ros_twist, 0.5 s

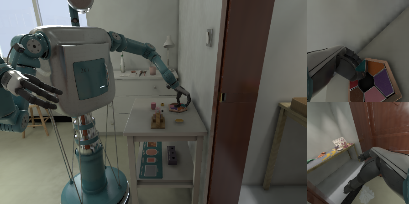R 423 -366 330, 54 66 -53, 80 -60 6, 96, tips 15 -12 123, 21 106 124, 4 106 125. L 446 470 29, 0 -1 -100, -87 -49 1, 27, tips 15 -23 125, 24 -66 126, 7 -65 125. Base. Camera 917 -629 485, -51 79 -34, 84 54 -2

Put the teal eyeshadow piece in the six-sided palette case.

right_twist: {linear: {x: 0.000, y: 0.000, z: 0.000}, angular: {x: 0.00, y: 0.00, z: 0.00}}
right_gripper: {position: 0.096}
right_thumb: {thumb_x: 0.000, thumb_y: 0.000, thumb_z: 0.000}
right_index: {index_x: 0.000, index_y: 0.000, index_z: 0.000}
right_middle: {middle_x: 0.000, middle_y: 0.000, middle_z: 0.000}
left_twist: {linear: {x: 0.000, y: -0.001, z: -0.004}, angular: {x: 0.00, y: 0.00, z: 0.00}}
left_gripper: {position: 0.013}
left_thumb: {thumb_x: -0.001, thumb_y: 0.004, thumb_z: 0.002}
left_index: {index_x: 0.000, index_y: -0.002, index_z: 0.000}
left_middle: {middle_x: 0.000, middle_y: 0.000, middle_z: 0.000}
cmd_vel: {linear: {x: 0.000, y: 0.000}, angular: {z: 0.000}}
